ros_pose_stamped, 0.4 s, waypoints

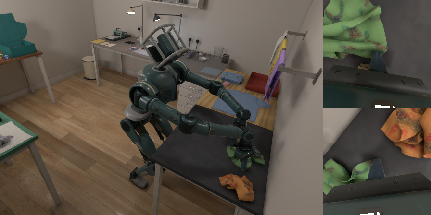R 679 -167 776, 24 -12 -96, -49 -87 -1, 0. L 583 -30 776, 0 -25 -97, -100 1 0, 0. Base. Camera 579 -985 1592, -38 73 -57, 86 50 6
right_pose: {position: {x: 0.6786, y: -0.1674, z: 0.7756}, orientation: {x: 0.958, y: -0.254, z: 0.132, w: 0.028}}
right_gripper: {position: 0.0000}
left_pose: {position: {x: 0.5827, y: -0.0303, z: 0.7755}, orientation: {x: 0.698, y: -0.705, z: 0.089, w: 0.087}}
left_gripper: {position: 0.0000}
base: {forward: 0.0000, left: 0.0000, turn_left: 0.000}

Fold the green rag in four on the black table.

right_pose: {position: {x: 0.6791, y: -0.1675, z: 0.7839}, orientation: {x: 0.959, y: -0.255, z: 0.119, w: 0.030}}
right_gripper: {position: 0.0400}
left_pose: {position: {x: 0.5828, y: -0.0306, z: 0.7845}, orientation: {x: 0.700, y: -0.706, z: 0.076, w: 0.077}}
left_gripper: {position: 0.0400}
base: {forward: -0.0002, left: -0.0001, turn_left: 0.000}
